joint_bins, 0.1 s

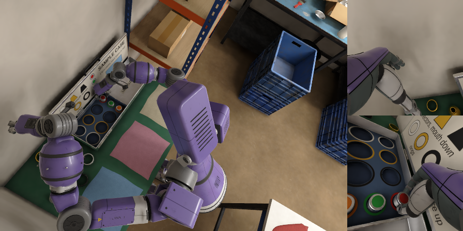R joints 85 42 -64 76 86 -57 -32, 598 -167 58, 0 0 -100, 57 82 0, 16, tips 15 26 124, 15 68 125, 7 45 62, -10 43 56. L joints 119 37 -64 92 -129 100 -121, 614 189 372, 14 4 -99, -94 -29 -15, 96, tips 15 12 123, 21 -106 124, 4 -106 125, -13 -107 122. Torso joints 441. Base. Camera 232 272 1175, -3 -45 -89, -87 -43 25

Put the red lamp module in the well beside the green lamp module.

127 128 128 127 128 129 127 1 128 128 128 128 128 128 128 128 128 128 128 128 128 128 128 128 128 128 128 255 128 128 128 128 128 128 128 128 128 128 128 128 128 128 128 128
